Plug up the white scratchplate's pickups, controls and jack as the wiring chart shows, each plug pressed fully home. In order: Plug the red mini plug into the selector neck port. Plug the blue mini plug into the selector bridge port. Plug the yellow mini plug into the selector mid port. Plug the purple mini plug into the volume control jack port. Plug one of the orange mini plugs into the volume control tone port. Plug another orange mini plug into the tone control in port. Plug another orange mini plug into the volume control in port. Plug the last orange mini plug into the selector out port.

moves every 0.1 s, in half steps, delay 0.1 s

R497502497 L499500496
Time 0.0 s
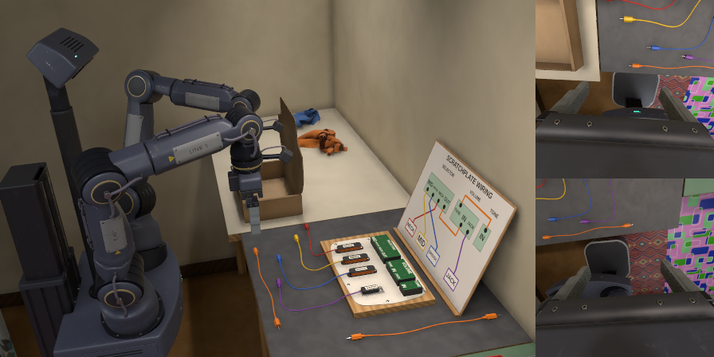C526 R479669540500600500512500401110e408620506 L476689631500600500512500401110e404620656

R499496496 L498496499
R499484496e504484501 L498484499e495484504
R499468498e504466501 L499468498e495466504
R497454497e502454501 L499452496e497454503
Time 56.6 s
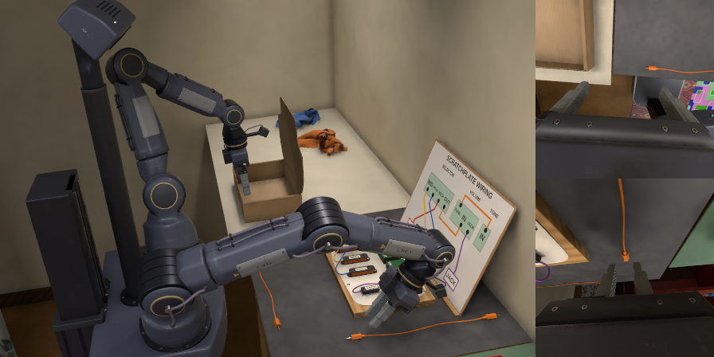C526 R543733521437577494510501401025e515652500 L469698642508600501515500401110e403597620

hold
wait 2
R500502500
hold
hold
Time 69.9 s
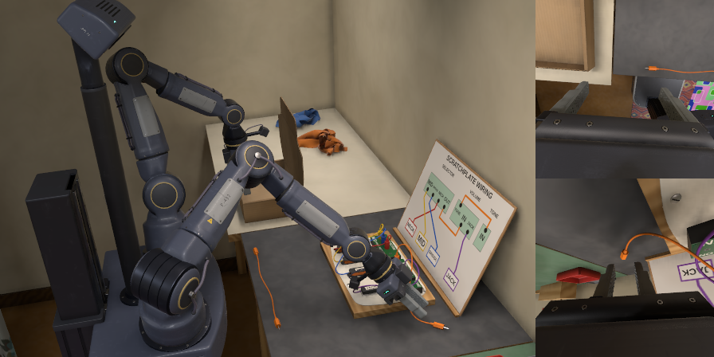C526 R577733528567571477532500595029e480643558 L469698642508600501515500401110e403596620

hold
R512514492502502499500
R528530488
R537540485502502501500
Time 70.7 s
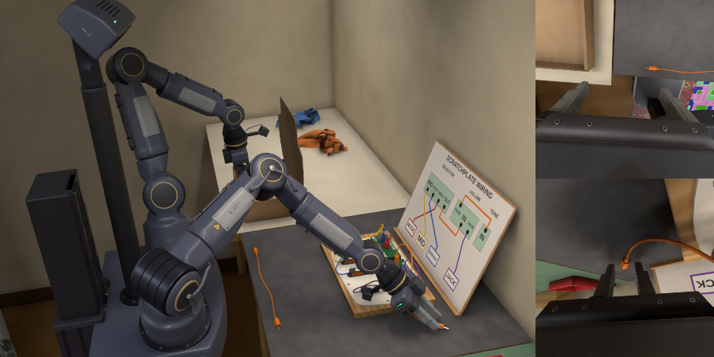C526 R585741525566571476534500594029e487651556 L469698642508600501515500401110e403596620

hold
hold
R499502498500500500471
hold
hold
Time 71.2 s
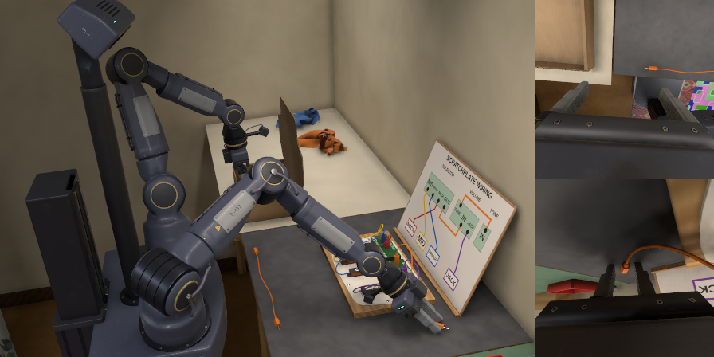C526 R585743525567571476534500594029e488653556 L469698642508600501515500401110e403596620

hold
hold
hold
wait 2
R498482499
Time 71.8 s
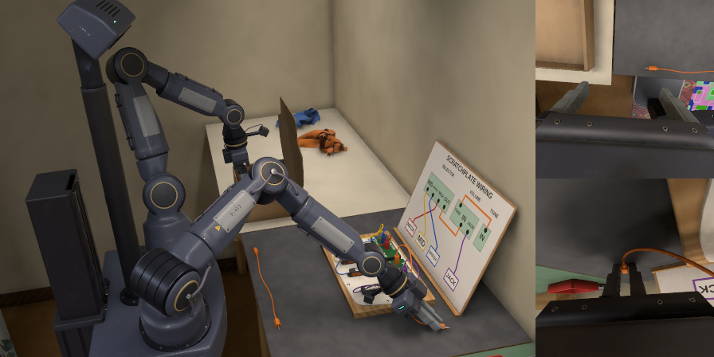C526 R585743525567571476534500594012e488653556 L469698642508600501515500401110e403596620

R496462499502504501500
R490448503504516507500
R484450509506528515500e468504526
R477450513510538522500e475508522
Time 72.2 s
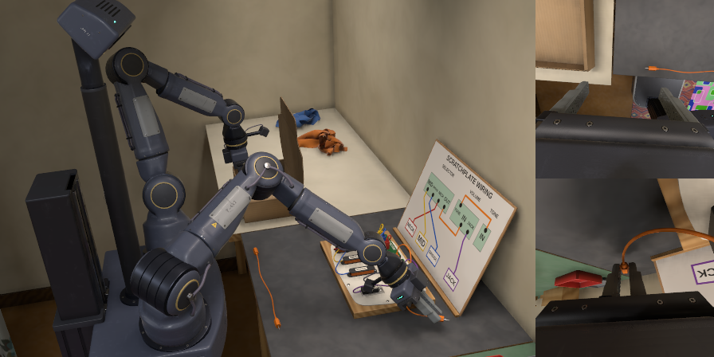C526 R584735525562573473540499591012e485650558 L469698642508600501515500401110e403596620

R470448512515548525500e488504510
R467450515517552524500
R467450515519552524500
R470452512523550523500
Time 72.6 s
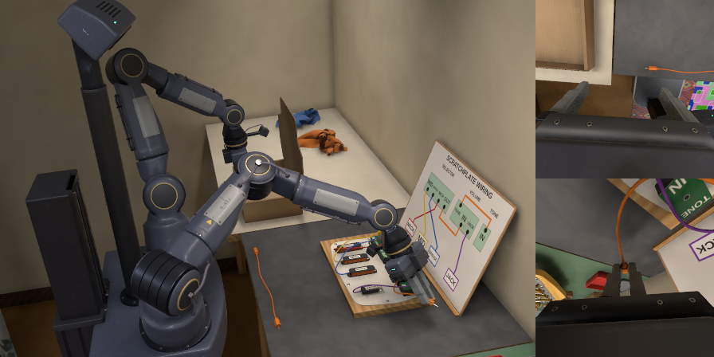C526 R578725529539585465568499573012e481651560 L469698642508600501515500401110e403597620

R470456512524552520500
R473462516526552518500
R476470517527550515500
R480480518530550512500
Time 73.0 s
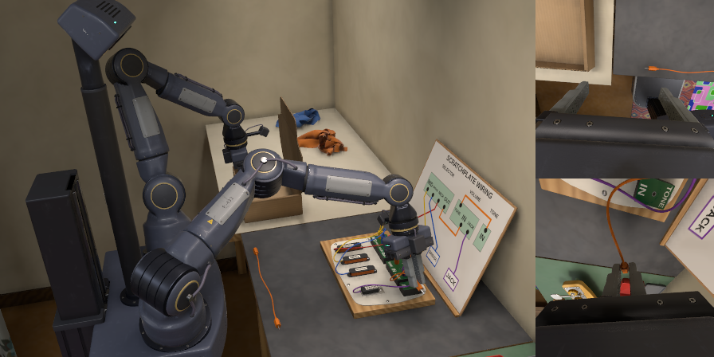C526 R573716532515594471590499544012e486648555 L469698642509600501515500401110e403597620

R483490519532552510500
R485498521531552508500
R487504520530550504500
R489506522532550502500
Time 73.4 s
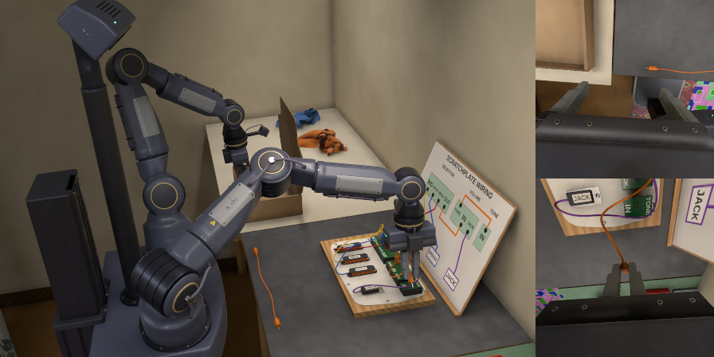C526 R569714536501599489600500509012e491644549 L469698642508600501515500401110e403597620

R489508522531550500500
R489510522530550496500
R488510524531550491500
R490508524530550489500
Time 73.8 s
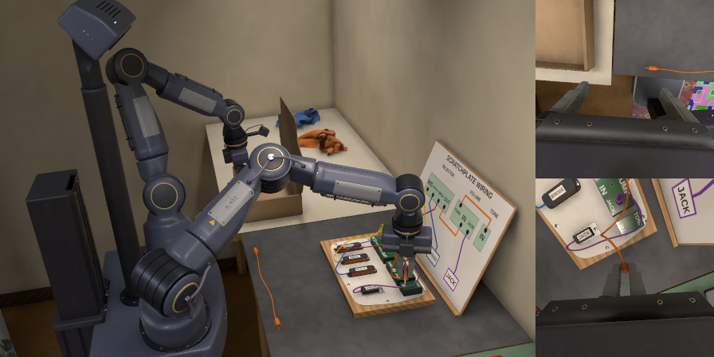C526 R567715541503599510596500473012e491641546 L469698642508600501515500401110e403597620

R489508522528552488500
R489510522525550485500
R489508522524550483500
R489508522524550481500
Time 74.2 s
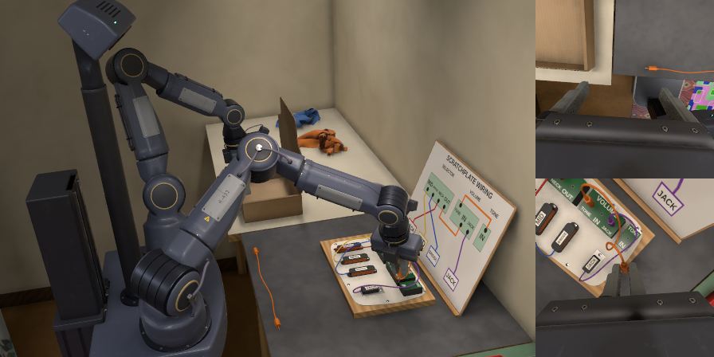C526 R566717546519595526580500440012e485635549 L469698642508600501515500401110e403597620

R489508522521550480500
R490510524520550476500
R494510522518550474500
R509514518513548473500
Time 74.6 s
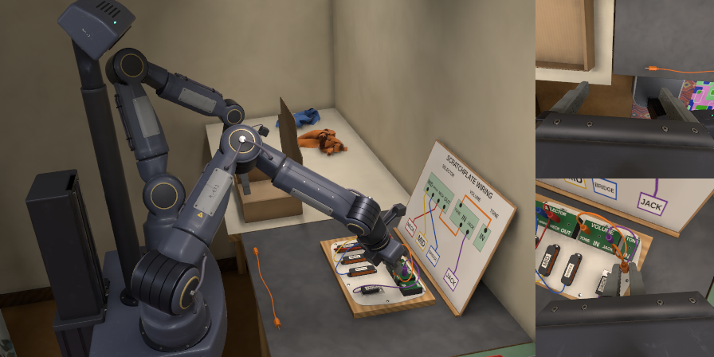C526 R564719551544585529554501416012e475631554 L469698642508600501515500401110e403597620

R527516513510544476500
R541520512508540477500e487542535
R544516509507534479500e496546530
R537514506504524484500e500538523
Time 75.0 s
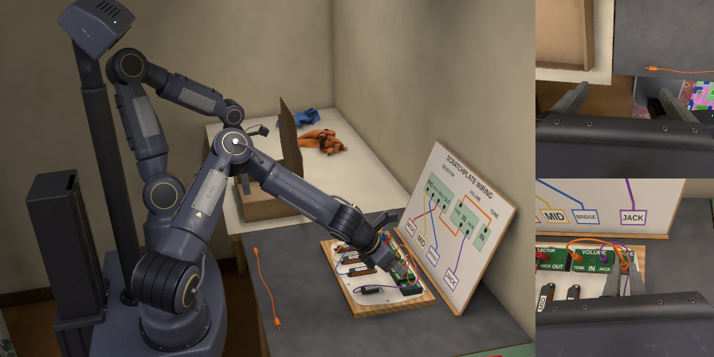C526 R570722554564575518526500403012e469635560 L469698642508600501515500401110e403597620

R526510503503516489500e502528514
R513506503501508496500e500514506
Re499504502
hold
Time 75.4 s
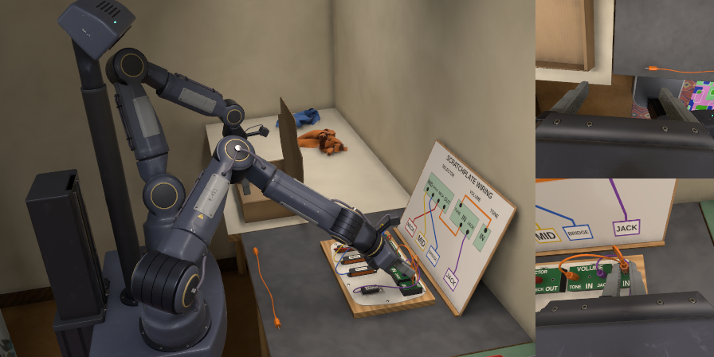C526 R575723555570570511516500401012e469641564 L469698642508600501515500401110e403597620

hold
R499502498500492500500
R499500498500484500500
R499502498500472500500
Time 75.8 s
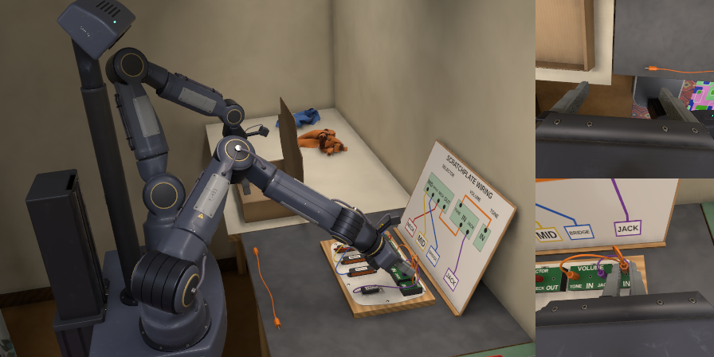C526 R575723555570570514519500402012e469641564 L469698642508600501515500401110e403597620

R499500498499462498500e521512494
R499502496501454498500
R499500498502448499500e547508476
R501500498500444500500
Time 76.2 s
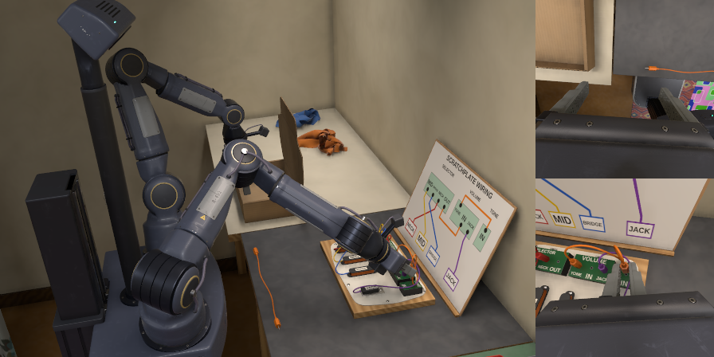C526 R575723554564570532545500411012e473644562 L469698642508600501515500401110e403597620

R499502498500440500500
R499502498500442500500e562510456
R499500498500442500500
R500502500500444500500
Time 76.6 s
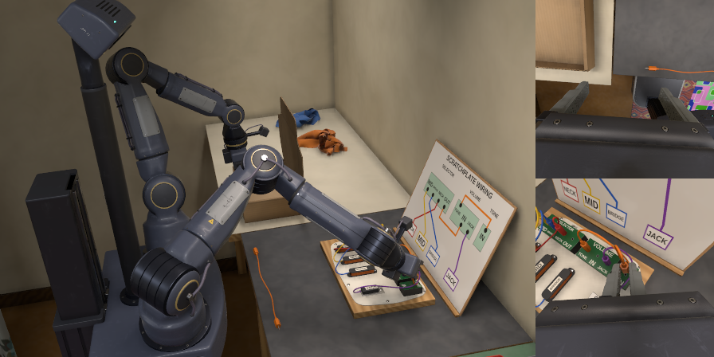C526 R575723554545570555578500437012e486645554 L469698642508600501515500401110e403596620

R499500498500446500500
R499500498500452500500
R498500499500462500500e535524469
R498502499502472499500
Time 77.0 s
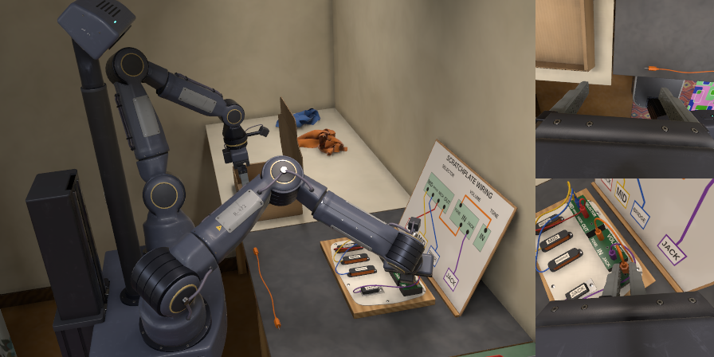C526 R575723554523570567595500468012e497648545 L469698642508600501515500401110e403597620

R497502497500480500500
R499500498
hold
hold
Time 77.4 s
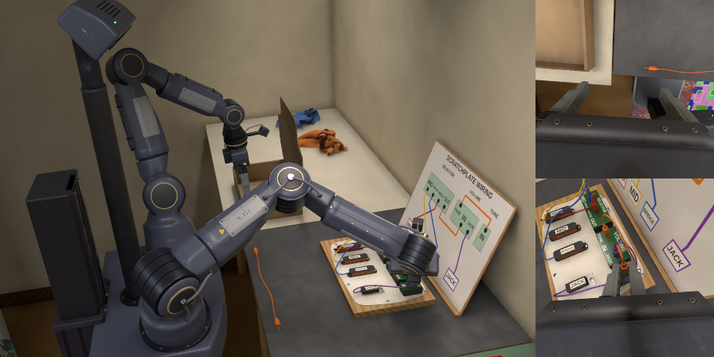C526 R575723554514570570598500480012e500651541 L469698642509600501515500401110e403597620

R498510501502500499500
R499518502
R500518500
R500510500
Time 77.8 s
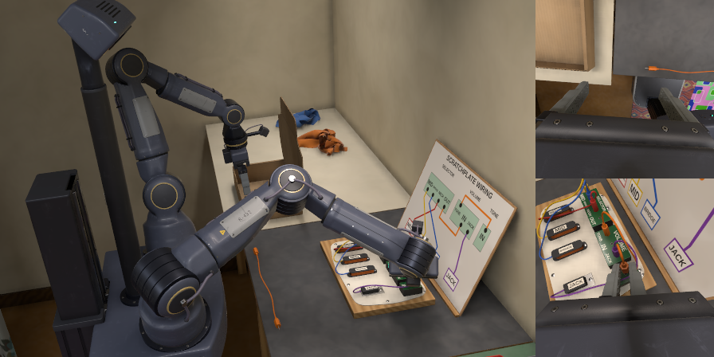C526 R575725555515570570598500480012e501652541 L469698642508600501515500401110e403597620

R498508499
R498510501
R498512499
R498512499498500501500
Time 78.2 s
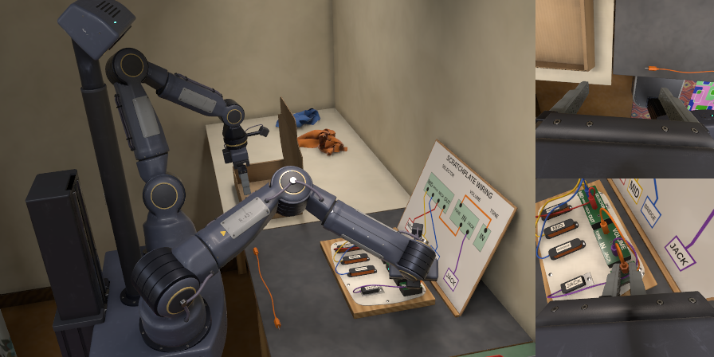C526 R575727555515570570598500480012e501653541 L469698642508600501515500401110e403597620

R499510498
R499510498
hold
hold
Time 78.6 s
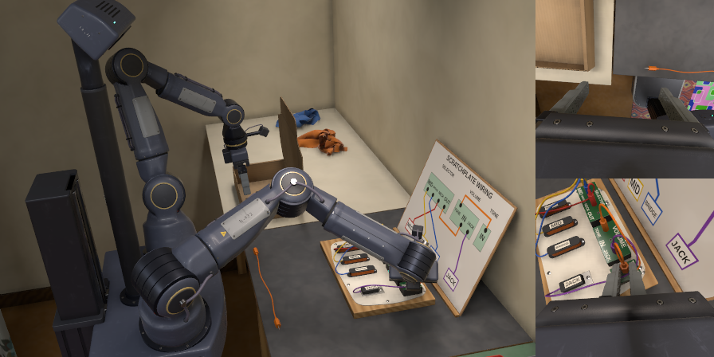C526 R575728554514570570598500480012e501654541 L469698642508600501515500401110e403597620

R500506500498500501500
hold
hold
R500498500502500499500
R498492501
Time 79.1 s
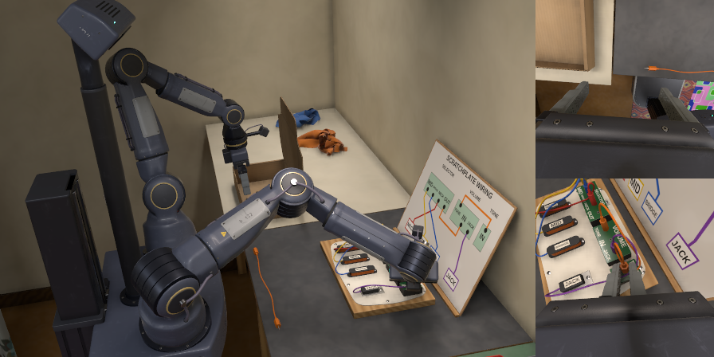C526 R575728554514571570598500480012e502654541 L469698642508600501515500401110e403597620

R498488501
R498490501
R500496500500504500500
R502500499500508500500
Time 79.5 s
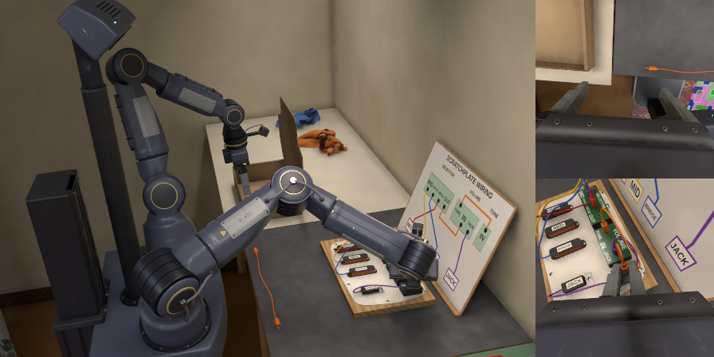C526 R575727555514570570598500480012e501653541 L469698642508600501515500401110e403597620

R502502501500516500500
R502502501500524500500
R503500503500530500500
R503500503500534500500e469486531
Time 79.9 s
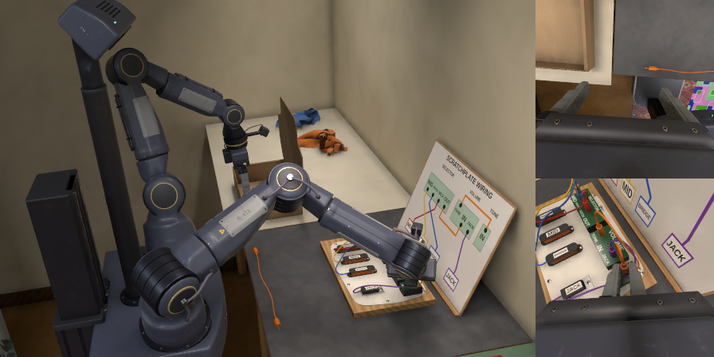C526 R575727555521570568595500470012e499651543 L469698642508600501515500401110e403597620

R504502505500536500500
R503502503499536498500
R500502500499536498500
R495500497500536500500e460490534
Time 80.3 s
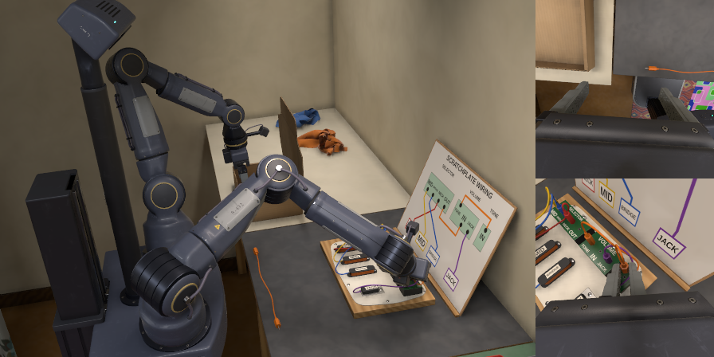C526 R576727556537570561585500447012e493648549 L469698642508600501515500401110e403597620

R493500496500536500500
R492500494500534500500
R495500495500532500500
R495500495500528500500
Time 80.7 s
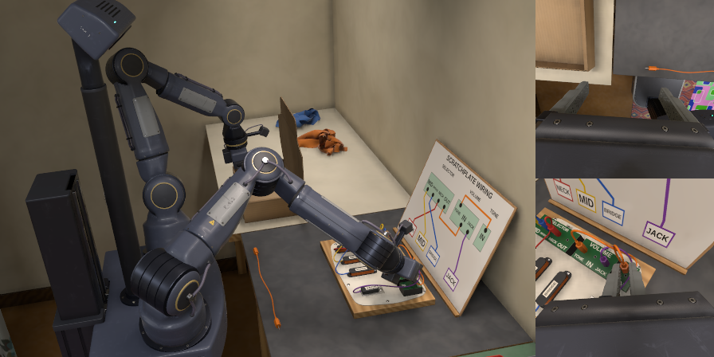C526 R575726555552570550569500428012e485646556 L469698642508600501515500401110e403597620

R495500497500522500500e472500520
R495500497500516500500
hold
hold
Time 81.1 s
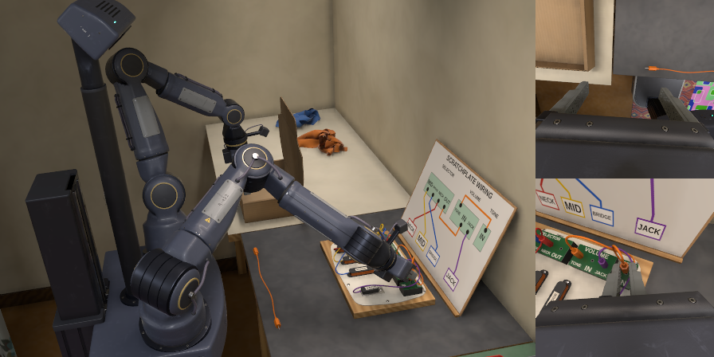C526 R575726555559570541556500417012e479646559 L469698642508600501515500401110e403597620

hold
R500502500500500500500
hold
R499506498
R499508498
R499510498
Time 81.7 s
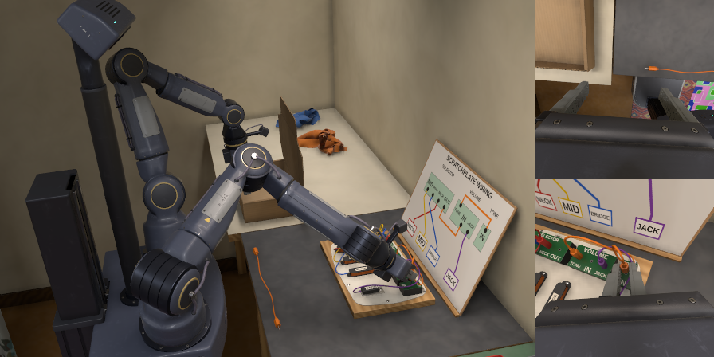C526 R575726555559570540555500417012e479646560 L469698642508600501515500401110e403597620

R498512499499500502500
R498512499
R498512499
R499510498
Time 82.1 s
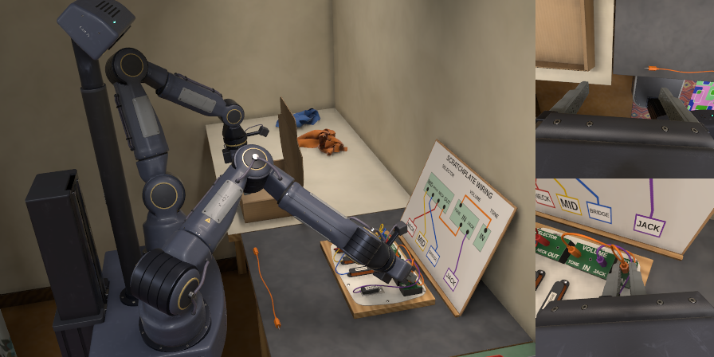C526 R575728555559571539555500417012e480646560 L469698642509600501515500401110e403597620

hold
hold
hold
R498510499
R498516499
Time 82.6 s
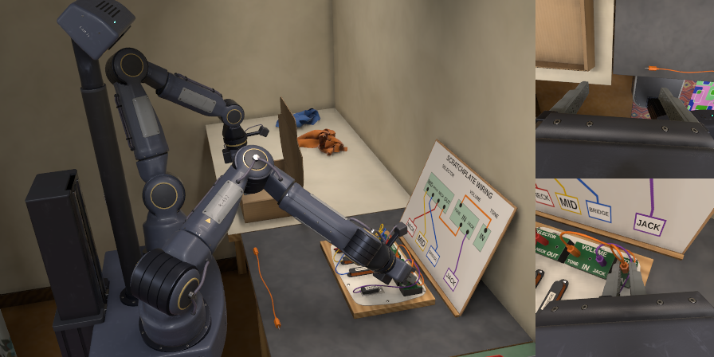C526 R575728555559571540556500417012e480647559 L469698642508600501515500401110e403597620

R498520499499500502500
R495520497497500503500
R495524497
R495524497497500505500
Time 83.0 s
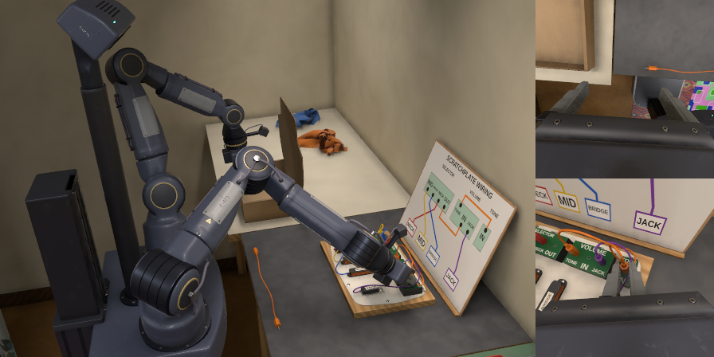C526 R575730555559570539555500417012e480647560 L469698642509600501515500401110e403597620

hold
R495516497
hold
hold
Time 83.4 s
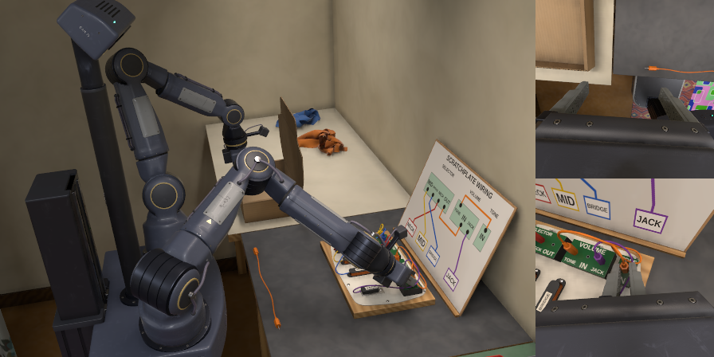C526 R575731555559571539555500417012e480648560 L469698642509600501515500401110e403597620

R498512499499500502500
R499508498500500500500
R500502500
R500500500501500498500e495504505
R500498500
hold
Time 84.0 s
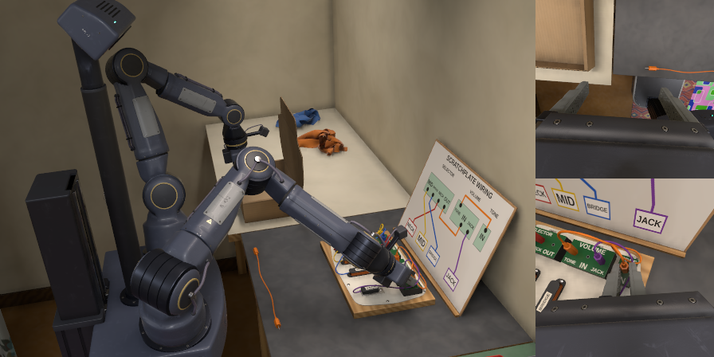C526 R575731555559570539555500417012e480648560 L469698642508600501515500401110e403597620

hold
hold
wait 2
R498500499500500500500
hold
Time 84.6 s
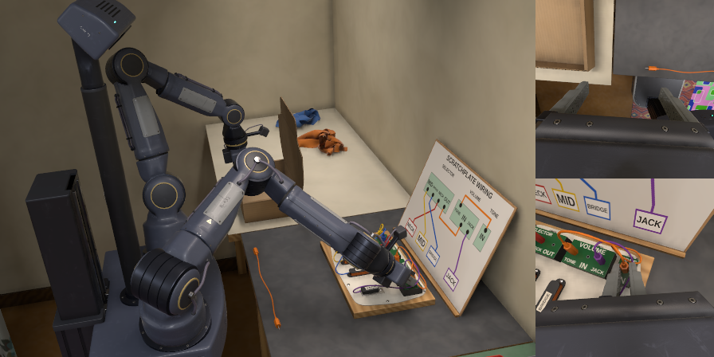C526 R575731555559570539555500417012e480648560 L469698642508600501515500401110e403597620

hold
hold
R499502498500500500510
R499502498500500500506
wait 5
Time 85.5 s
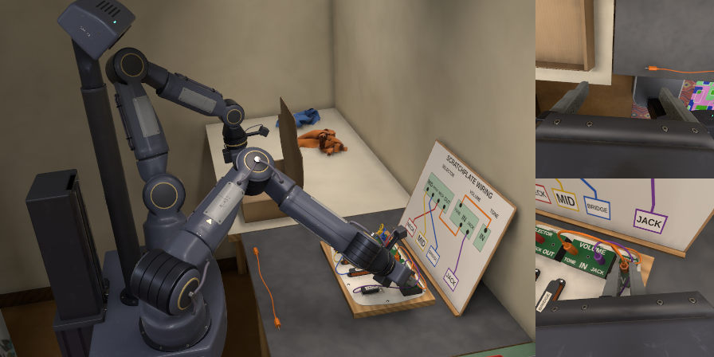C526 R575731555559571539555500417012e480648560 L469698642508600501515500401110e403597620

hold
R498500501
hold
R495496497
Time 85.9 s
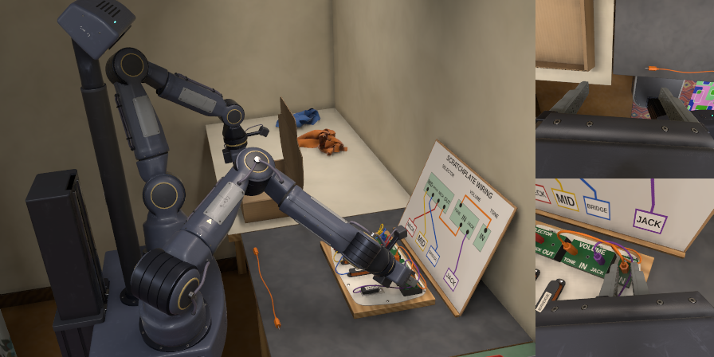C526 R575731555559570539555500417018e480648560 L469698642508600501515500401110e403597620

R485482490502500499500
R470464481500498500500
R449452473497494505500e468450497
R432454473491488513503e463446494
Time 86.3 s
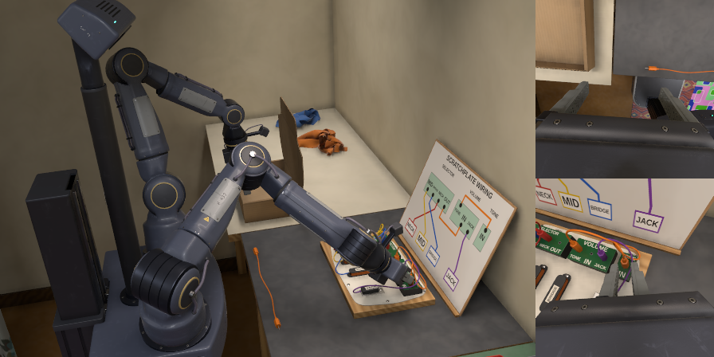C526 R570725552559571540556500417018e478644560 L469698642508600501515500401110e403597620

R422468480482478524500e465450493 L499502498499498498500
R416484490474470532500e468462497
R413492493467466536500e468478505 L498502499500500500500
R413494495464464535500e464492514
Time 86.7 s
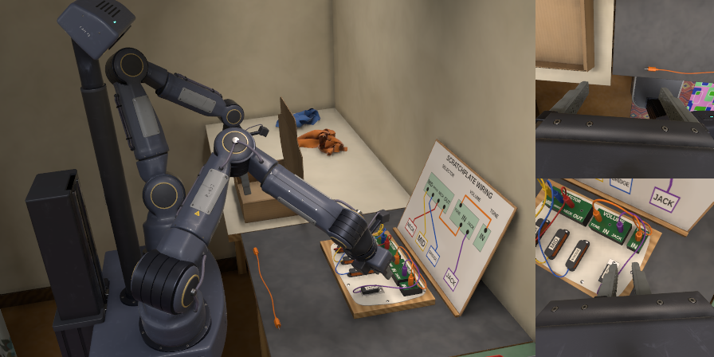C526 R554719549539584537569500427021e471635559 L469698642509600501516500401110e403597620

R413494493461464532500
R413498493459464530503
R413504495458464528500
R412508496456464527500
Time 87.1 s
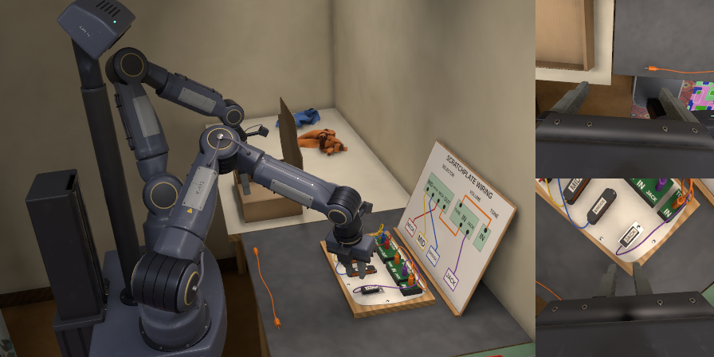C526 R537718548512598518585500447024e463634562 L469698642509600501516500401110e403597620

R413512495454464521500
R426514494459468518500
R455510496476482511500e471492502
Re505450472
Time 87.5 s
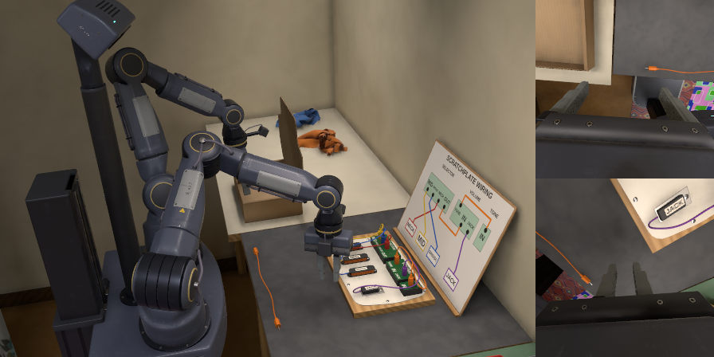C526 R521720547497599490595500468024e451639569 L469698642509600501516500401110e403597620

Re519432457
Re523438454
Re522442452
Re523448450
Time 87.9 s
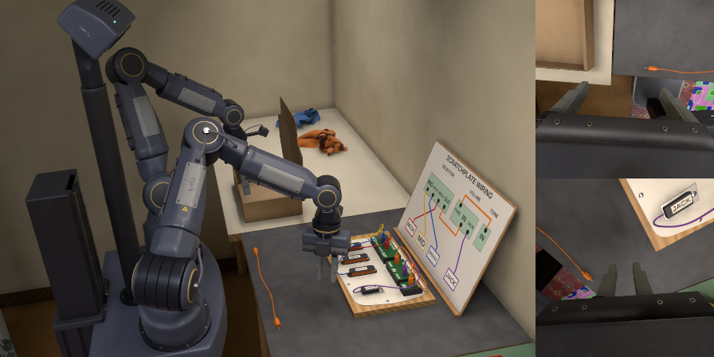C526 R521720547496599489595501468024e453628562 L469698642509600501516500401110e403597620

R483506499492492502500e508464469
R451514497475480507500e468504513
R424522496459470509500e428542553
R412530496450464508500e408562563
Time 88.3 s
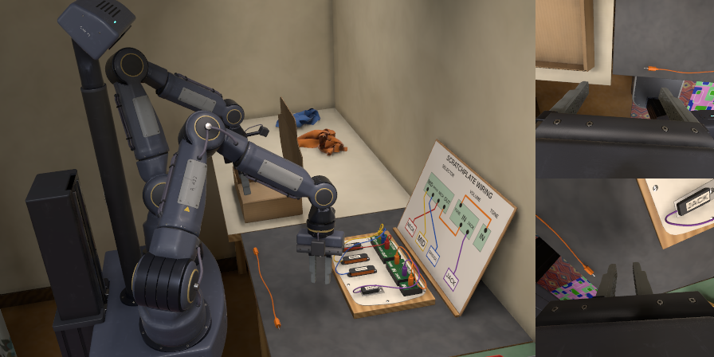C526 R515722547494597478597500477024e454622557 L469698642509600501516500401110e403597620

R413532493450464506500
R415534495453466503500
R422536495456468500500
R434532495462474498500
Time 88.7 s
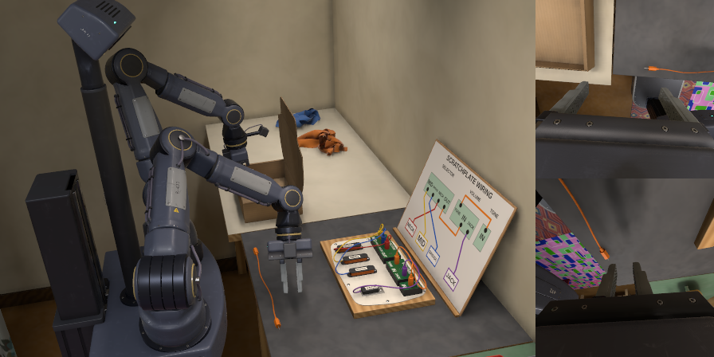C526 R497728547501584446600500502024e434635569 L469698642509600501516500401110e402597620

R449526496470480498500
R462520496479484500500e455526504
R474514497487490499500e479508500
hold
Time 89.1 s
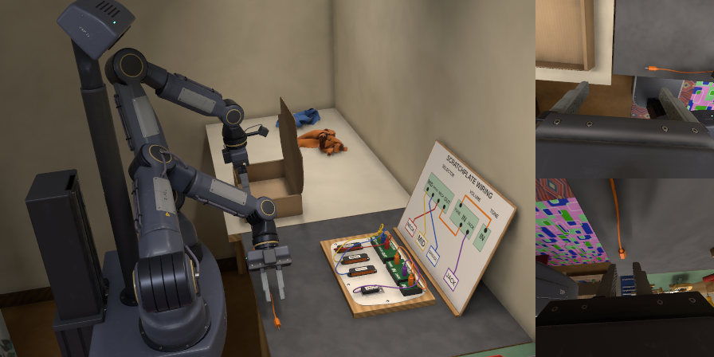C526 R487733546511572431599500516024e419646572 L469698642509600501516500401110e402597620

hold
hold
hold
R504516484e513494501
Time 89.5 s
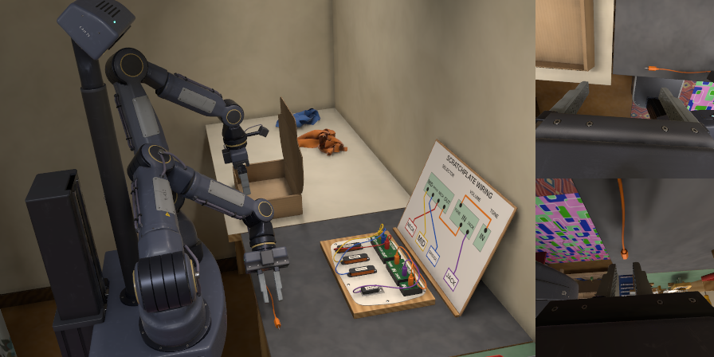C526 R486733546512571430599500517024e418646572 L469698642509600501516500401110e403597620

R505530467500498500500e525492501
R507538459e528498505
R506538463e526502505
R503534474e528502505
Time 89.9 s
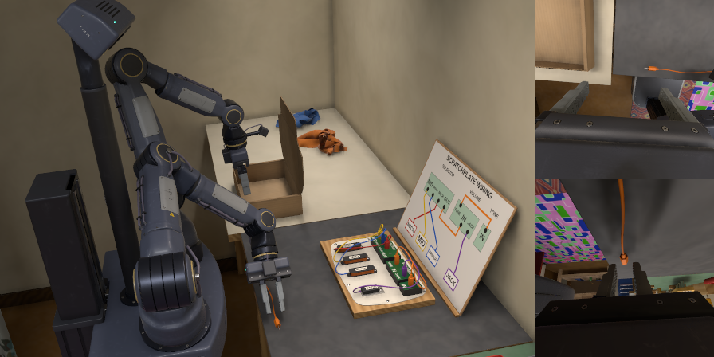C526 R488739540512571430598500517024e422645573 L469698642509600501516500401110e403597620

R501526487e521500502
R501514496e511498501
hold
hold
